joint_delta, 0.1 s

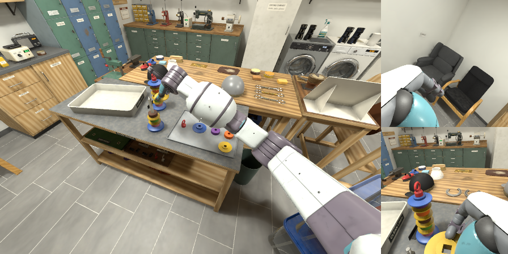R joints 72 15 -55 92 23 -75 90, 836 131 264, 21 54 -82, 94 -35 1, 18, tips 25 31 134, 26 83 135, 9 55 79. L joints 15 137 13 135 -103 103 14, 498 493 619, 70 49 -52, 58 -82 0, 119, tips 21 14 152, 30 -130 154, 6 -130 154. Torso joints 529. Base. Head -2 45. Camera 159 -2 688, 71 -3 -70, -4 -100 0

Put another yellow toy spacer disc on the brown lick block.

R502491498496490495507485t500504498i501494498m500500500 L501500501501501500500500 B500500500
